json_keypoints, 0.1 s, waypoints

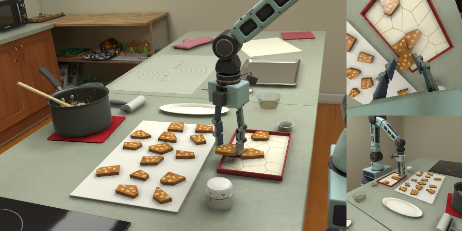R 368 -10 61, 1 -1 -100, -92 38 -1, 58. Base. Camera 130 945 574, 36 -85 -39, -93 -36 -8
{"arm": {"points": [366.5, -9.3, 181.2, 403.7, -24.9, 61.6, 331.5, 5.0, 60.7]}, "base": [0.0, 0.0, 0.000]}

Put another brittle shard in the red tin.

{"arm": {"points": [339.6, 4.9, 180.2, 372.9, -10.0, 60.0, 305.4, 19.8, 60.3]}, "base": [0.2, 0.5, 0.000]}
